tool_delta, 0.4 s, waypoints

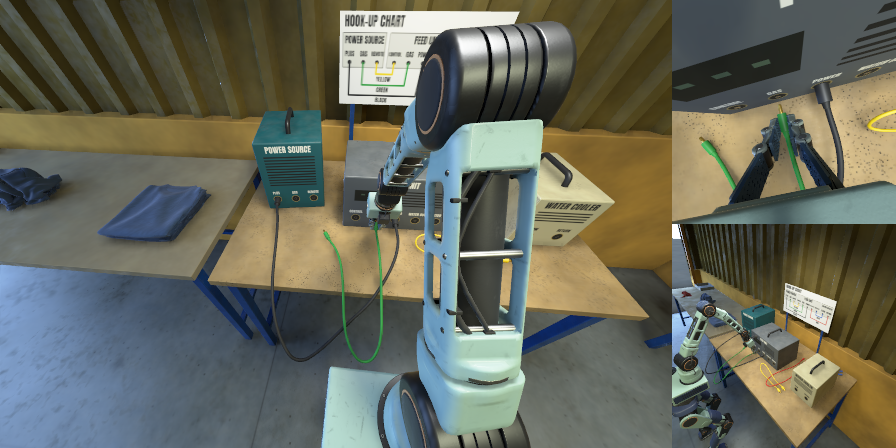R 146 587 555, 2 93 36, 100 0 -7, 15. Base. Camera 662, 0 72 69, 100 0 0

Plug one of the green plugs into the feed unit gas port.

R508500502500499500486 B500500500
